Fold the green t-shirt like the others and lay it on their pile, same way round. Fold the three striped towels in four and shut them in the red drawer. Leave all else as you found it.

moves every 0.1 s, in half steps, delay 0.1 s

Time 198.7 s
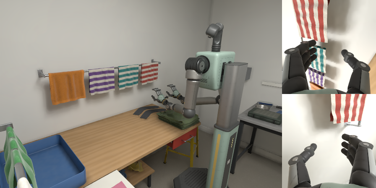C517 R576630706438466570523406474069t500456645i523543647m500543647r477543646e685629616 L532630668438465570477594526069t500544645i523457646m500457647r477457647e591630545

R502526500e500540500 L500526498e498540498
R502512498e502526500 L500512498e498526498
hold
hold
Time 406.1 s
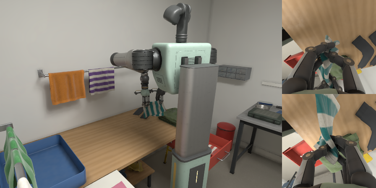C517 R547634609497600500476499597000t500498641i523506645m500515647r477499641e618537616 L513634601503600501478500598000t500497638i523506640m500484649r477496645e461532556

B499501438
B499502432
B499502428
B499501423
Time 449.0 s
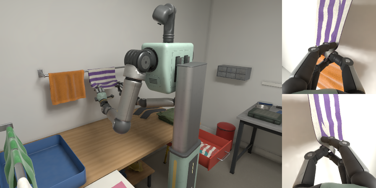C517 R449592613428455552537411474000t500500643i523489640m500515650r477486639e576612556 L413592580456455578478589540000t500500643i523510642m500485650r477514639e476609453

R512454492494500492500 L510454490490498496500
R512448492494500490500 L508448490490498496500
R510444492494502490500 L508444490490500494500
R508442494494502490500 L506442492490500494500
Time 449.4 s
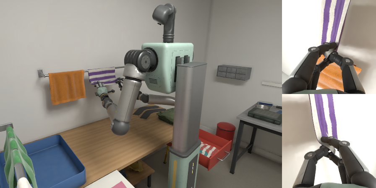C517 R451582611425462554531407478000t500500643i523489640m500515650r477486639e580612556 L414583578454462580481592533000t500500643i523510642m500485650r477514639e474607447

R506440496494500492500 L504438494490500496500
R504436498496500494500 L502434496492500496500
R504430500496500494500 L500430498494500496500
R504430502 L500432500496500498500
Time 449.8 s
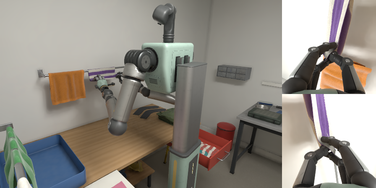C517 R452570609423469556525405482000t500500643i523489640m500515650r477486639e579612555 L415570577453470583485595526000t500500643i523510642m500485650r477514639e471606445

R504454502 L502454498
R504484500500500500500
R504494500
hold
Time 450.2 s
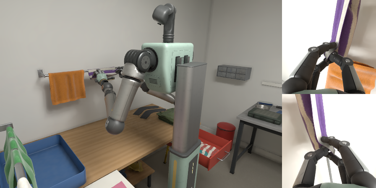C517 R452561610423472557523404483000t500500643i523489640m500515650r477486639e576612556 L415561577453472583486596524000t500500643i523510642m500485650r477514639e468605446

Lt500479485
hold
hold
R502508502 L500506500502500502500
R502524502504500504500 L500522500504500502500
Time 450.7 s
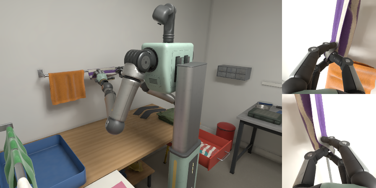C517 R452561609423471557523404483000t500500643i523489640m500515650r477486639e576612556 L415561577453471583486596525000t500500643i523510642m500485650r477514639e468605446

R502536502506500506500 L500536500506500504500
R502544504506500506500 L498544502506498506500
R498550506506500508500 L496550506508498506500e508504508
R496554508506500510500 L494556508510500506500e506504512
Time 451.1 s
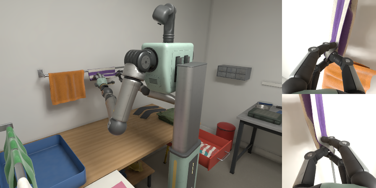C517 R451569610424466555527406480000t500500643i523489640m500515650r477486639e579612556 L415569577453466582483594529000t500500643i523510642m500485650r477514639e471606446

R492558512506500510500 L490558508510500506500
R490558514508500510500 L488560512510500506500
R490558516508500510500 L486560514512500508500
R488558518508502510500 L486558516512500508500
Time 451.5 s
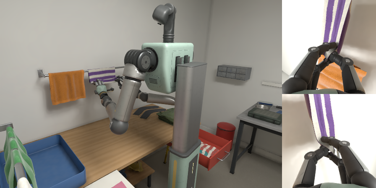C517 R449582612426458553534409475000t500500643i523489640m500515650r477486639e578612557 L412582580455458579479591537000t500500643i523510642m500485650r477514639e473607450

R486556518508502512500 L484556516510500508500
R484552518508500512500 L482554516510500508500
R482546520508500512500 L480550518512498508500
R482544524508500512500t500521485 L480546522512498506500
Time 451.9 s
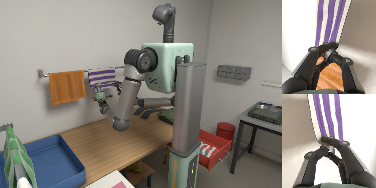C517 R445593616431449551541414470000t500500643i523489640m500515650r477486639e571612558 L409594584458449575474586544000t500500643i523510642m500485650r477514639e474609459

R480538524508500510500 L478540524510500506500
R480532524506500510500 L478534522510500506500
R480526522506500508500 L480528520510500506500
R484522520506500506500 L482522518508500506500
